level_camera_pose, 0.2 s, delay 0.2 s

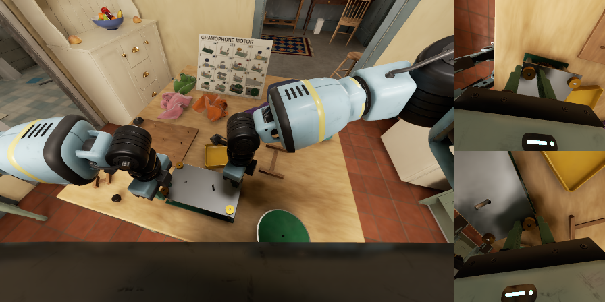R 36 444 232, 1 100 0, 44 -1 90, 33. L -194 444 192, -1 100 1, 24 -1 97, 33. Base. Head 0 52. Camera 535, 0 79 62, 100 0 0
R509611308501600500544499590033 L452611298499600501524499597033 B500500500 E500500

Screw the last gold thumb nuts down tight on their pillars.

R509611308501600500463500593033 L452611298499600501443499582033
